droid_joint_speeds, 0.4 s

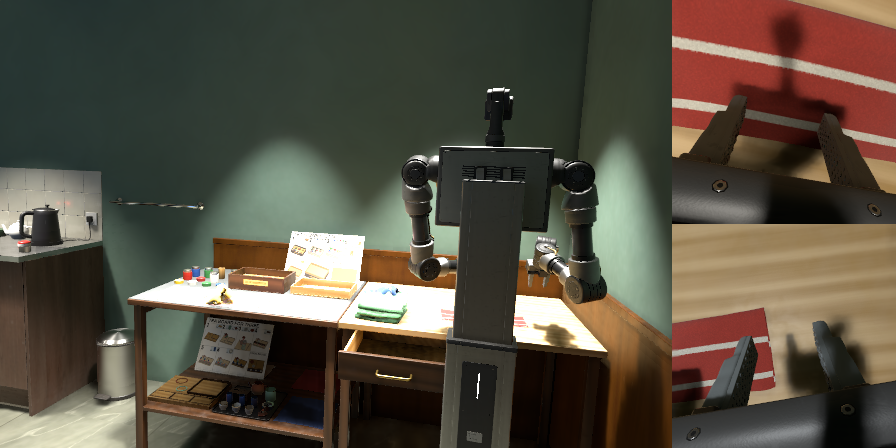R joints -1 12 -26 121 36 -86 -17, 458 -223 973, 50 3 -87, 15 -99 6, 48. L joints 12 -2 -53 87 22 -90 37, 407 2 857, 17 2 -99, 11 -99 0, 61. Torso joints 944. Base. Camera -1643 35 1423, 95 29 -12, 30 -95 3

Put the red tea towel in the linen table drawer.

[0.11, 0.12, -0.17, 0.02, 0.24, -0.13, 0.21, 0.56, 0.08, -0.15, 0.07, -0.32, -0.03, 0.15, 0.00, 0.44, 0.000, 0.000, 0.000, 0.000]
